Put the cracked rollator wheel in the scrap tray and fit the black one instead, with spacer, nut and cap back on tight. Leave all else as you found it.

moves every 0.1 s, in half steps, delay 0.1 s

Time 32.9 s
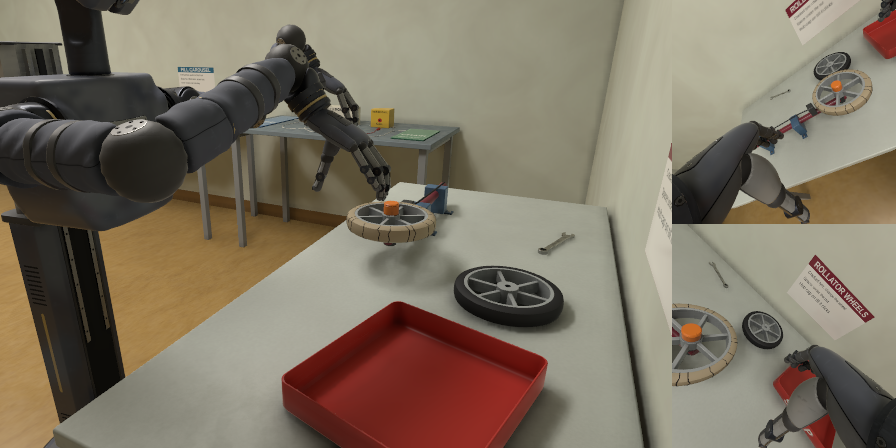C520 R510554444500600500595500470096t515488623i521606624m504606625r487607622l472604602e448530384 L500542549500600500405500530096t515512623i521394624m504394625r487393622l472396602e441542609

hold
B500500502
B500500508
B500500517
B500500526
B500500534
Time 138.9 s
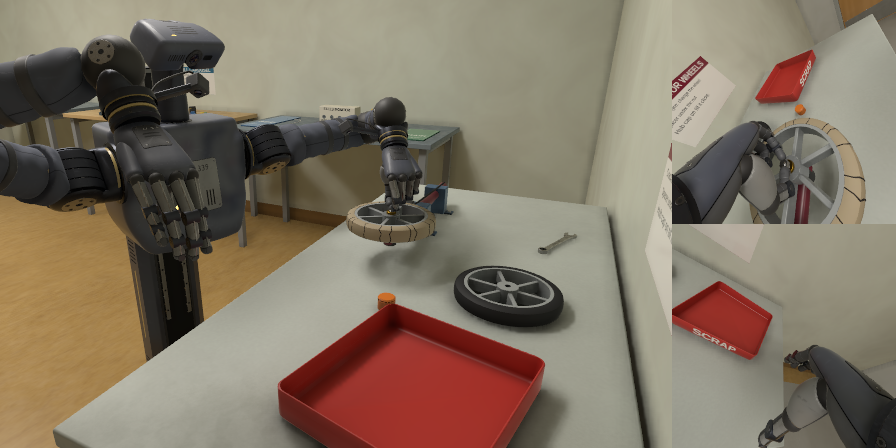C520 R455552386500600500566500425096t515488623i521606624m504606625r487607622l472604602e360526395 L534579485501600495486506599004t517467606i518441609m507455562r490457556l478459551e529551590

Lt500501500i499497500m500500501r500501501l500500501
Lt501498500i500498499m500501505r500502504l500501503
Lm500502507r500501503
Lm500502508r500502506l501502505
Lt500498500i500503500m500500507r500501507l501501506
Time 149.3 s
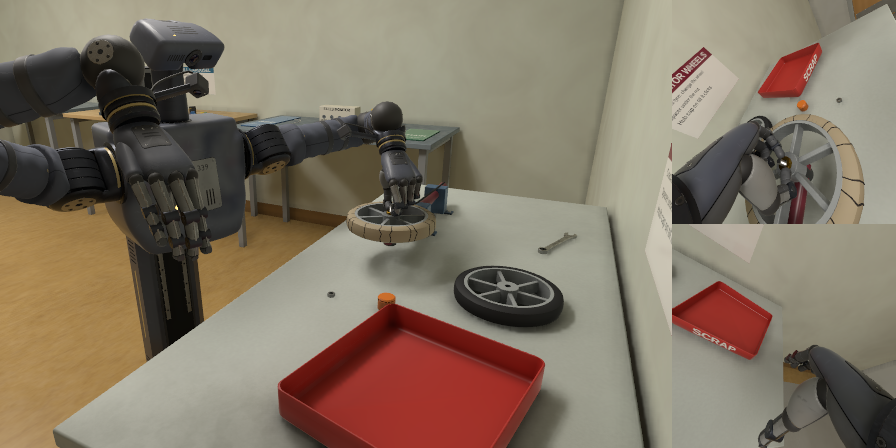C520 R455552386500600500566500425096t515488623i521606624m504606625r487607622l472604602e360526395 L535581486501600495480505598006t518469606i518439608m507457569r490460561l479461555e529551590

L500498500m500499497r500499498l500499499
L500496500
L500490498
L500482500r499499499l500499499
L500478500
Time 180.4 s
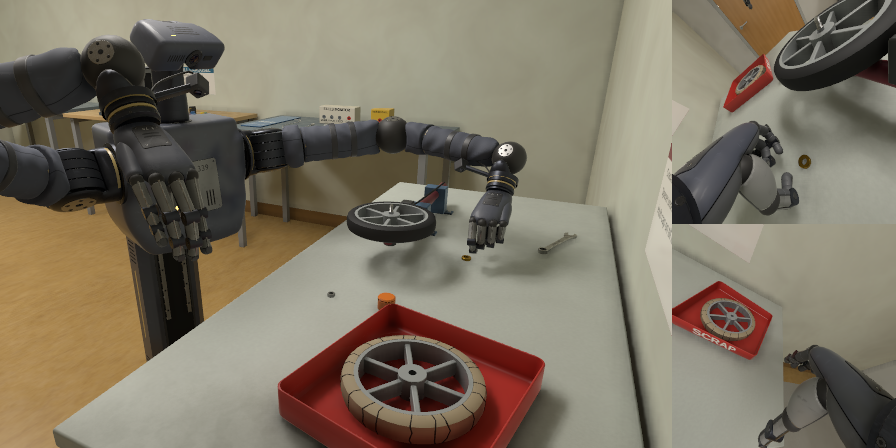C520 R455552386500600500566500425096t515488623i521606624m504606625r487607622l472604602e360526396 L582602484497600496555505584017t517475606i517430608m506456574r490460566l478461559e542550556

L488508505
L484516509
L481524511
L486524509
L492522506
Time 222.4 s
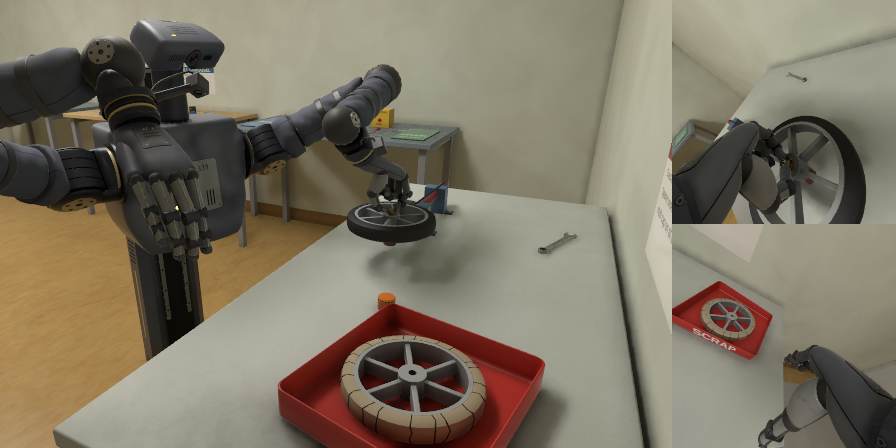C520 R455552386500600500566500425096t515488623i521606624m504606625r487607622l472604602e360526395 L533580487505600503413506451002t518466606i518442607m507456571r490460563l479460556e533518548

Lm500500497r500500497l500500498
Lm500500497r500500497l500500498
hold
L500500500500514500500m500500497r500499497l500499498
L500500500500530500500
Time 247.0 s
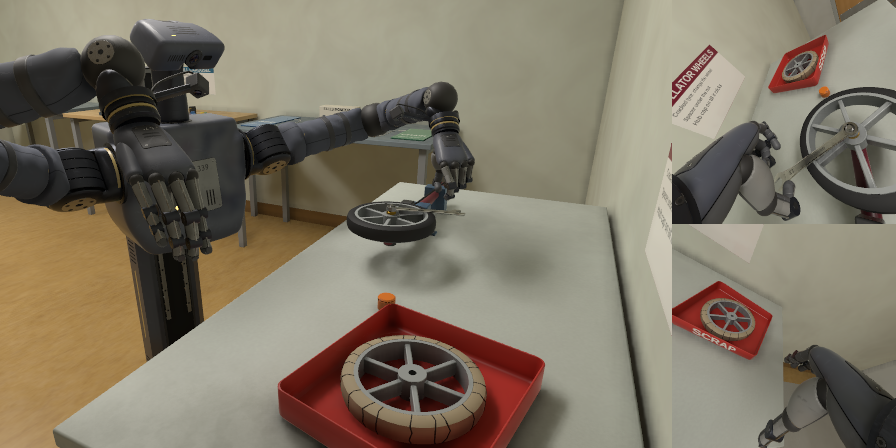C520 R455553386500600500566500425096t515488623i521606624m504606625r487607622l472604602e360526396 L563574488500600500492500600031t516485607i516421607m506457574r490460566l479461559e532545583

L506522500t499503504i499496506
Lt500507512i499489517
Lt498511516i500493516
L500500500t501508512
Li500499502
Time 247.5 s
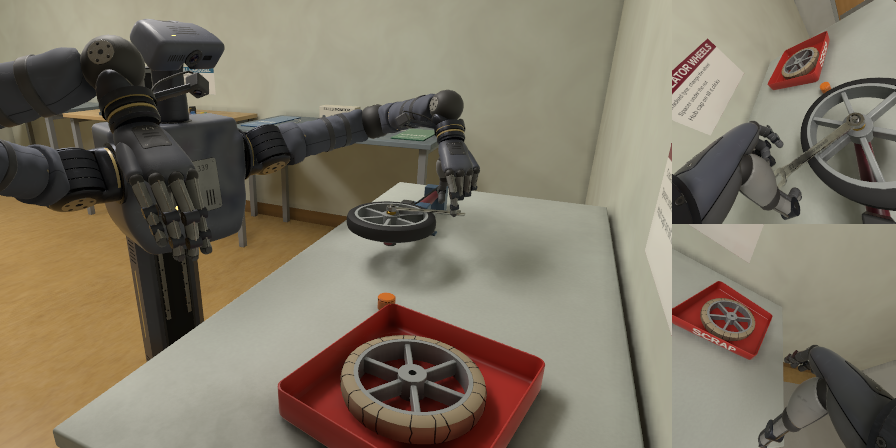C520 R455552386500600500566500425096t515488623i521606624m504606625r487607622l472604602e360526396 L564577488500600500492500600045t515494622i515411624m506457574r490460566l479461559e532545583

Li500498501
Lt500501500
L500502494
L501508486t499501500
L501514474500502500500
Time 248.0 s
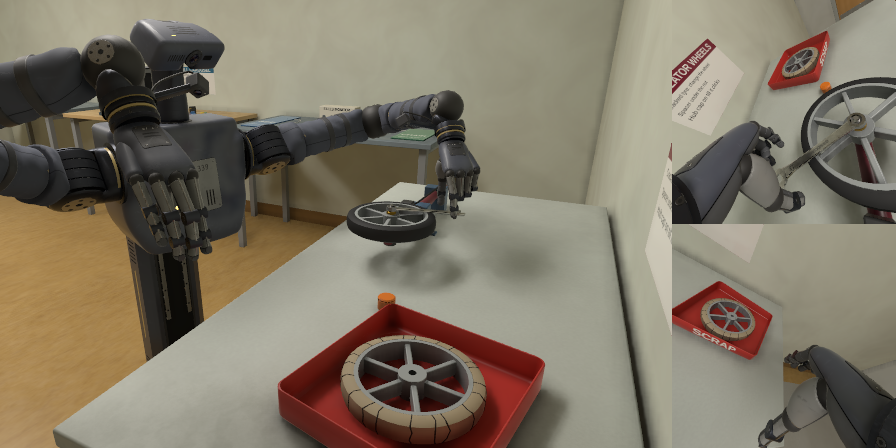C520 R455552386500600500566500425096t515488623i521606624m504606625r487607622l472604602e360526396 L564577488500600500492500600049t516497624i515410625m506457574r490460566l479461559e532545583

L502516466500506500500
L498512460500514500500
L494508460500524500500
L492502462500530500500
L490500465500532500500e512484459
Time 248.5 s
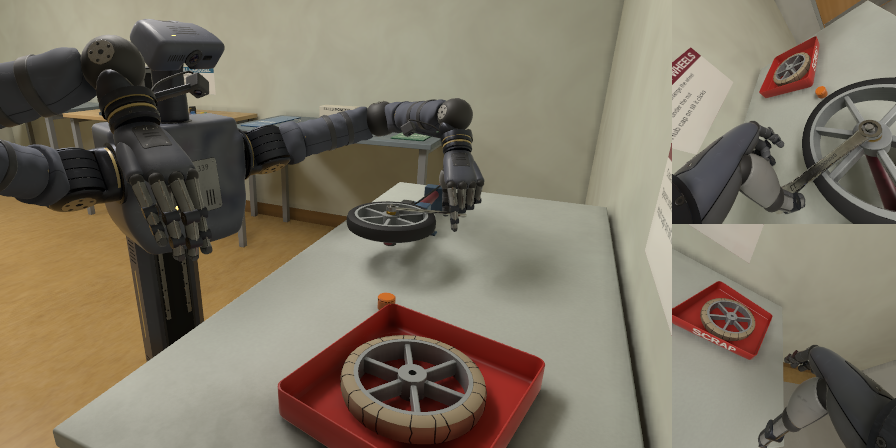C520 R455552386500600500566500425096t515488623i521606624m504606625r487607622l472604602e360526396 L563580478500600500506500600051t515499624i515410625m506457574r490460566l479461559e536542575

L490500467500530500500t500497500e510484460
L489500471498528500500t500495500
L489500475500524500500t500493500
L489500477500520500500t499491501
L491500482500516500500t499491501
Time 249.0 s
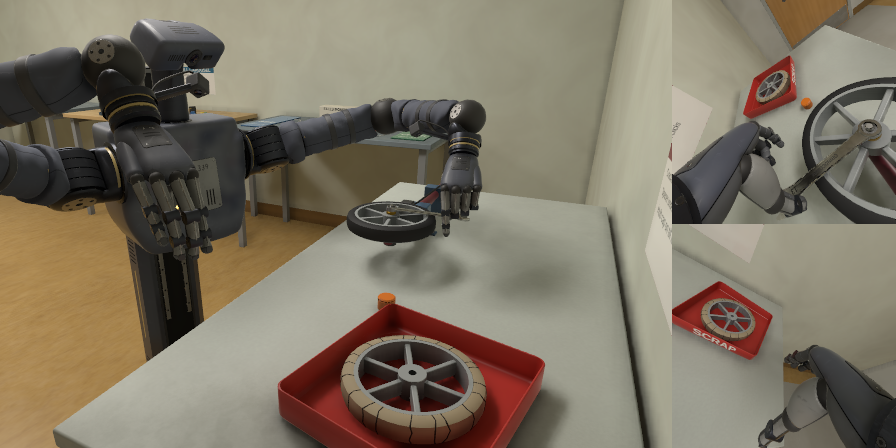C520 R455552386500600500566500425096t515488623i521606624m504606625r487607622l472604602e360525395 L560580471500600500531500595053t516501624i515410625m506457574r490460566l479461559e538539564

L493500488500510500500t498490501
L496500492t498488501
Lt498487501
Lt498486501
Lt498486500
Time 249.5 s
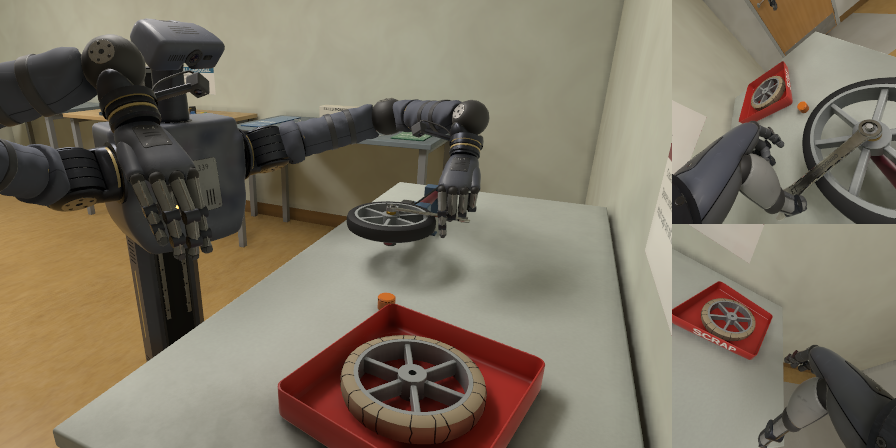C520 R455552387500600500566500425096t515488623i521606624m504606625r487607622l472604602e360526395 L560580469500600500537500593053t516501624i515410625m506457574r490460566l479461559e539539561

Lt498485500
L498502494500502500500t498486500
L496502494500504500500t498489500
L494500492500506500500
L491498486500510500500t498490501
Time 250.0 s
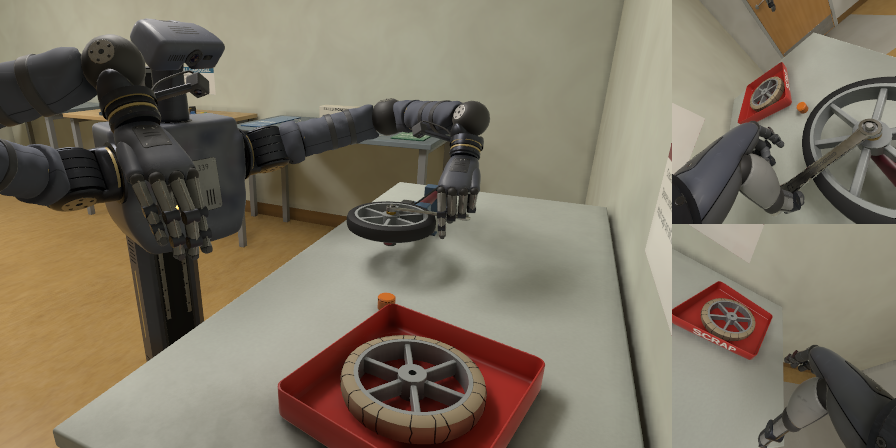C520 R455552387500600500566500425096t515488623i521606624m504606625r487607622l472604602e360526395 L559580469500600500539500592048t515496624i515410625m506457574r490460566l479461559e539539560

L489498483500514500500t498490501
L491500486500512500500
L494500490
L496500492500502500500
hold
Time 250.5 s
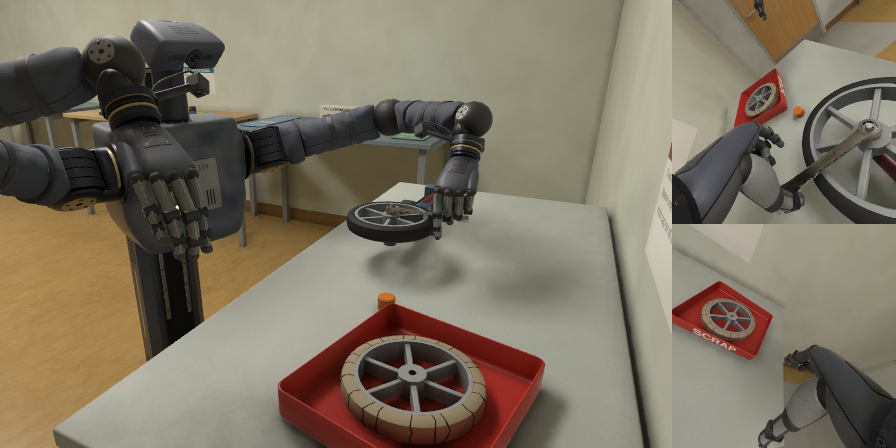C520 R455552387500600500566500425096t515488623i521606624m504606625r487607622l472604602e360525395 L558580467500600500546500589048t515496624i515410625m506457574r490460566l479461559e540539557

hold
L496500494500504500500
L492500492500506500500
L491500486500510500500t498490500
L489498483500514500500
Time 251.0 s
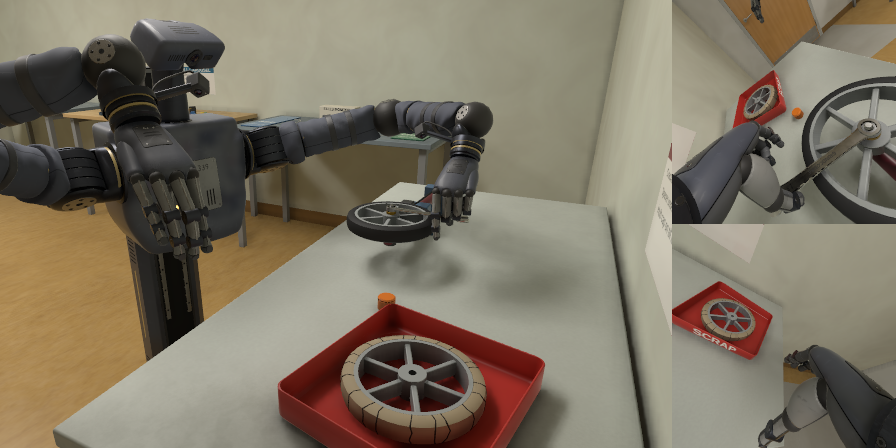C520 R455552387500600500566500425096t515488623i521606624m504606625r487607622l472604602e360525395 L557580466500600500550500586048t515496624i515410625m506457574r490460566l479461559e540539556

L489498485500512500500
L490500490500508500500
Lt498488501
hold
Lt498486501
hold
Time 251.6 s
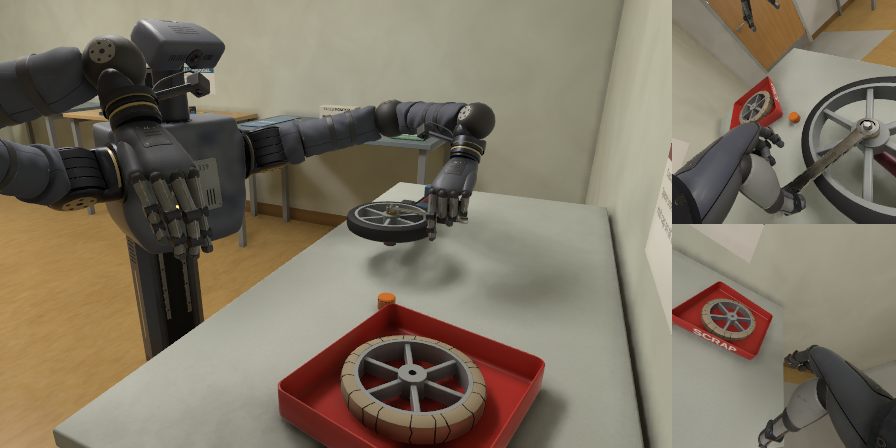C520 R455552387500600500566500425096t515488623i521606624m504606625r487607622l472604602e360525395 L556580465500600500556501583052t515500624i515410625m506457574r490460566l479461559e540540554

L496500492t498485501
L494500490500504500500t498484501
L491498488500506500500
L487498483500510500500t497483501e499490484
L483498481500514500500t497481500
L483498481502512498500
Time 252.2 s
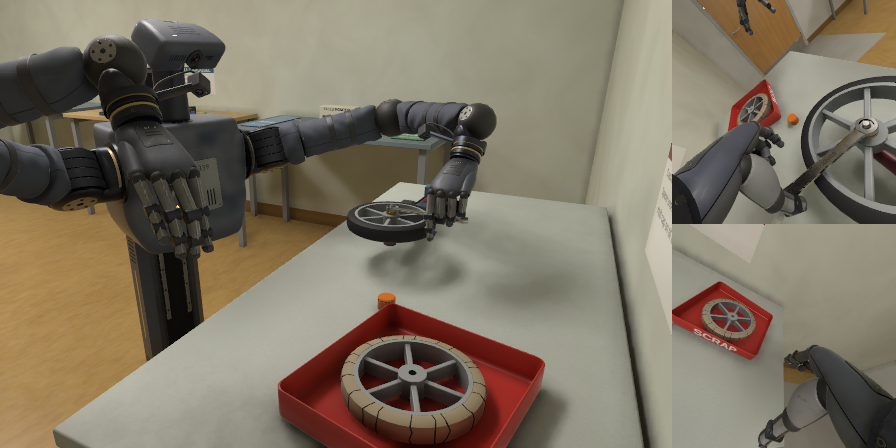C520 R455552387500600500566500425096t515488623i521606624m504606625r487607622l472604602e361526395 L555580464500600499560501580054t516503624i515410625m506457574r490460566l479461559e540539552

L485500481502510500500t496476501
R496502494 L487498479t496475500
L487498479500504500500t495474500
Lt494472500
Lt494471500
R496504492 Lt494470499
